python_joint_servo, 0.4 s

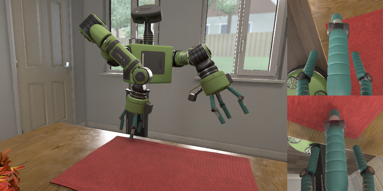R joints -65 147 36 103 108 -60 36, 435 -245 784, -14 -14 -98, 28 -96 10, 72. L joints 92 -12 -100 33 -112 77 -74, 689 9 892, 48 25 -84, 77 -58 26, 72. Torso joints 639. Camera 1087 -477 1042, -90 40 -16, 40 92 2
right.servo_j([-1.130, 2.558, 0.621, 1.797, 1.888, -1.046, 0.633])
right.gripper.move(0.072)
left.servo_j([1.603, -0.205, -1.750, 0.572, -1.953, 1.339, -1.288])
left.gripper.move(0.072)
torso.move(0.639)

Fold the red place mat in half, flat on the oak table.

right.servo_j([-1.136, 2.566, 0.624, 1.789, 1.891, -1.046, 0.629])
left.servo_j([1.596, -0.219, -1.755, 0.545, -1.959, 1.328, -1.288])
